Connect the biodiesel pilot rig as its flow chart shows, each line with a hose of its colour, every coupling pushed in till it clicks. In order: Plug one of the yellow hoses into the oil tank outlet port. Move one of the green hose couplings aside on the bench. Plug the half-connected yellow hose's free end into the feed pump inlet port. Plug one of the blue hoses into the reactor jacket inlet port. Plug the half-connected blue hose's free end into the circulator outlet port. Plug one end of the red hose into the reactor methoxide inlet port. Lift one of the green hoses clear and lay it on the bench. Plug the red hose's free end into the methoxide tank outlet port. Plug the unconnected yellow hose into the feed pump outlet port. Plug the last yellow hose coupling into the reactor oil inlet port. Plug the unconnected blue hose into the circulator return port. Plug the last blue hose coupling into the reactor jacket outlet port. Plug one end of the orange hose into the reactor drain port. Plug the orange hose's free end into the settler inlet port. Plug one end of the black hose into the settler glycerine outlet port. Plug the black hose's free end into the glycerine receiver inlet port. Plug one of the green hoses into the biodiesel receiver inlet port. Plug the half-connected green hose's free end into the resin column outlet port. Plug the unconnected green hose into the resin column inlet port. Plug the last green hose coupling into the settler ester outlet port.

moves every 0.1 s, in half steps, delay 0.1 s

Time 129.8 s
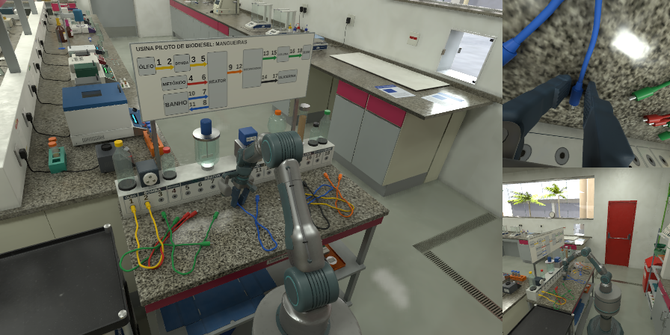C533 R491740532481598497421482441020e529623460

hold
hold
hold
R498484496
R498464496
R492436494504502498500
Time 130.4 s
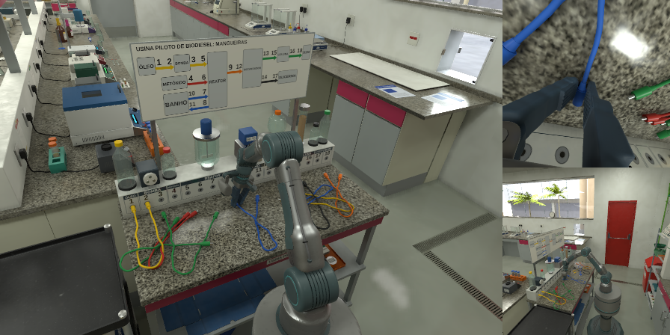C533 R491739531480598496421481441015e530623460

R483420492504506495500
R467422488506510492500
R455438487508514489500
R447464485509516487500
R448488485509516487500
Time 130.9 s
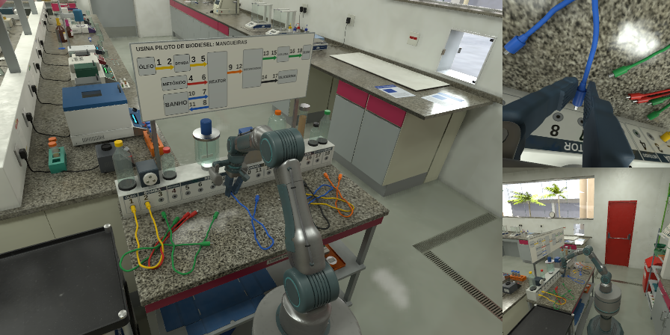C533 R483722529486599503416490447015e528616451

R450512497507514488500
R456524512507510492500
R466530525504506497500
R475526530503504499500
R484520528
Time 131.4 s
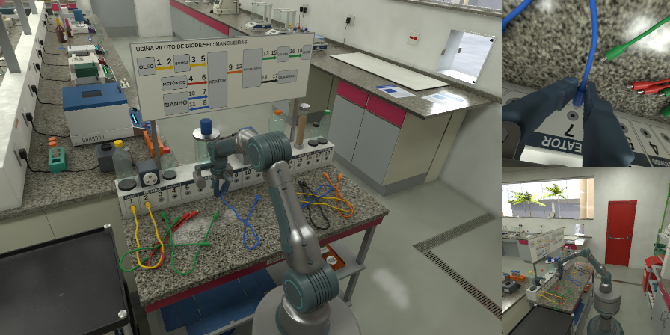C533 R472727531495600508411499455015e519620452

R490512520
R497504510
hold
hold
hold
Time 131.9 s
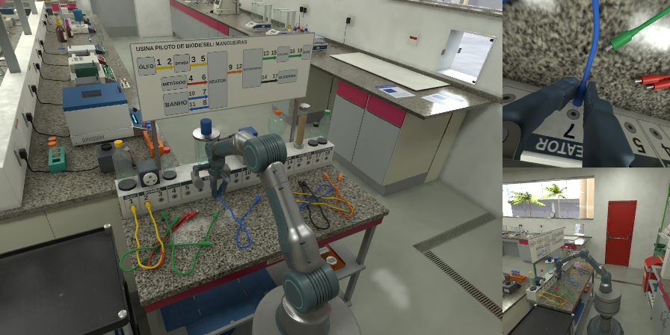C533 R470729535495599509410500456015e517624456

R500496504496500498500
R498496508495500497500
R496496513495500497500
R494498513
R493496514
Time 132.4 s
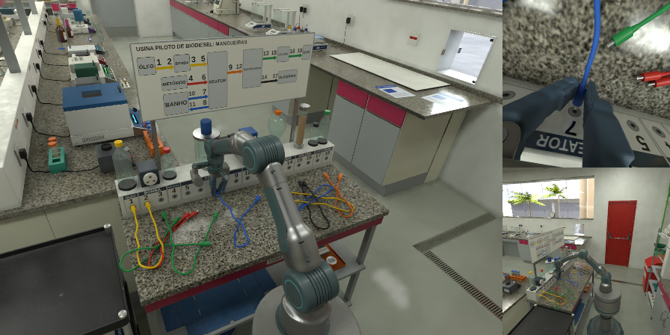C533 R469729537497600506410500456015e515627458

R494498513
hold
R498498504502500501500
hold
hold
hold
